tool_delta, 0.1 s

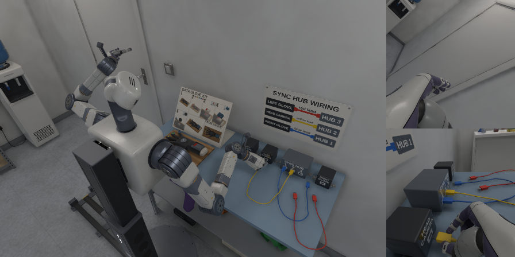R 306 1032 955, 46 77 45, 69 1 -72, 6, tips 16 32 124, 15 61 126, 7 45 63, -10 43 56, -22 42 51. L -437 454 1344, 61 -3 79, 78 -18 -60, 96, tips 15 12 123, 21 -106 124, 4 -106 125, -13 -107 122, -28 -104 102. Base. Camera 1068, -6 62 79, 100 9 0

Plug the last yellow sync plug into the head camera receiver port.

R504498503500500500494t501508498i501491498m500500500r500500500l500500500 L500500500 B500500500
